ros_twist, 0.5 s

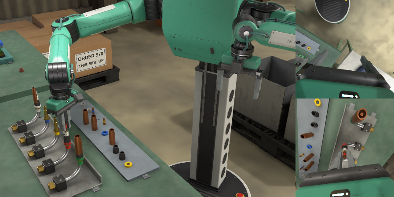R 686 -250 164, 1 0 -100, 100 6 1, 17. L 426 282 331, 0 0 -100, 0 100 0, 110. Base. Camera 1501 606 884, -75 -47 -47, -52 85 -1

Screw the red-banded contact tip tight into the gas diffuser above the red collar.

right_twist: {linear: {x: 0.000, y: 0.000, z: 0.001}, angular: {x: -0.01, y: 0.01, z: 1.95}}
right_gripper: {position: 0.017}
left_twist: {linear: {x: 0.000, y: 0.000, z: 0.000}, angular: {x: 0.00, y: 0.00, z: 0.00}}
left_gripper: {position: 0.110}
cmd_vel: {linear: {x: 0.000, y: 0.000}, angular: {z: 0.000}}
